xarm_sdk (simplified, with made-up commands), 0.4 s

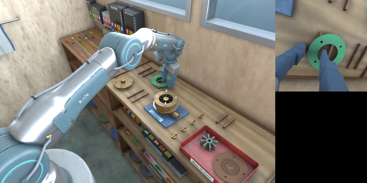R 754 279 40, -1 24 -97, 2 97 24, 43. Base. Camera 163 -356 676, 41 65 -64, 80 -59 -8
arm.set_servo_cartesian([753.9, 279.2, 40.4, 166.1, -0.5, 179.2])
arm.set_gripper_position(403)
base.move(0.0, 0.0, 0.0)

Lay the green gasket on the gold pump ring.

arm.set_servo_cartesian([753.7, 276.8, 28.1, 166.1, -0.4, 179.2])
